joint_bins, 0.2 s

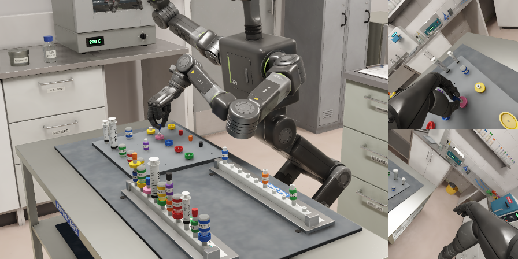R joints 148 65 -77 89 -84 115 -154, 370 -396 1272, 0 0 -100, 100 0 0, 96, tips 15 -12 123, 21 106 124, 4 106 125, -13 107 122, -28 104 102. L joints 79 27 -65 121 44 -103 71, 469 49 929, 5 0 -100, -99 9 -5, 5, tips 15 -35 124, 24 -53 125, 6 -56 125, -10 -43 56, -22 -42 51. Torso joints 214. Base. Camera 1241 1654 1534, -46 -82 -33, -87 50 -2

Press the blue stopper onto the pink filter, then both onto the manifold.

128 128 128 128 128 128 128 255 128 128 128 128 128 128 128 128 128 128 128 128 128 128 128 126 128 127 128 126 129 128 0 128 128 128 128 128 128 128 128 128 128 128 128 128 128 128 128 128 128 128
